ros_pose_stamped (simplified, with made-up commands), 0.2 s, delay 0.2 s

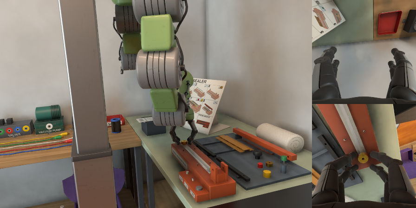R 262 145 72, 0 0 -100, -93 36 0, 31, tips 18 -25 147, 18 23 146, -18 22 147, -18 -23 146. L 185 771 328, 5 25 -97, -99 12 -1, 126, tips 18 74 147, 18 -74 147, -18 -74 147, -18 74 147. Base. Camera -116 -852 472, 25 94 -22, 96 -27 -6
right_pose: {position: {x: 0.2616, y: 0.1450, z: 0.0717}, orientation: {x: 0.568, y: -0.823, z: 0.000, w: 0.000}}
right_gripper: {position: 0.0314}
right_thumb: {thumb_x: 0.0181, thumb_y: -0.0248, thumb_z: 0.1474}
right_index: {index_x: 0.0184, index_y: 0.0226, index_z: 0.1464}
right_middle: {middle_x: -0.0184, middle_y: 0.0223, middle_z: 0.1466}
right_ring: {ring_x: -0.0184, ring_y: -0.0225, ring_z: 0.1465}
left_pose: {position: {x: 0.1850, y: 0.7708, z: 0.3281}, orientation: {x: -0.657, y: 0.743, z: 0.080, w: 0.102}}
left_gripper: {position: 0.1261}
left_thumb: {thumb_x: 0.0184, thumb_y: 0.0740, thumb_z: 0.1466}
left_index: {index_x: 0.0184, index_y: -0.0741, index_z: 0.1465}
left_middle: {middle_x: -0.0184, middle_y: -0.0741, middle_z: 0.1465}
left_ring: {ring_x: -0.0184, ring_y: 0.0741, ring_z: 0.1465}
base: {forward: 0.0000, left: 0.0000, turn_left: 0.000}

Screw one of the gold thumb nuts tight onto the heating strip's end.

right_pose: {position: {x: 0.2580, y: 0.1443, z: 0.0714}, orientation: {x: 0.627, y: -0.779, z: 0.000, w: 0.001}}
right_gripper: {position: 0.0302}
right_thumb: {thumb_x: 0.0186, thumb_y: -0.0228, thumb_z: 0.1471}
right_index: {index_x: 0.0184, index_y: 0.0230, index_z: 0.1464}
right_middle: {middle_x: -0.0184, middle_y: 0.0225, middle_z: 0.1465}
right_ring: {ring_x: -0.0184, ring_y: -0.0227, ring_z: 0.1464}
left_pose: {position: {x: 0.1840, y: 0.7700, z: 0.3288}, orientation: {x: -0.657, y: 0.743, z: 0.080, w: 0.102}}
base: {forward: -0.0001, left: -0.0001, turn_left: 0.000}
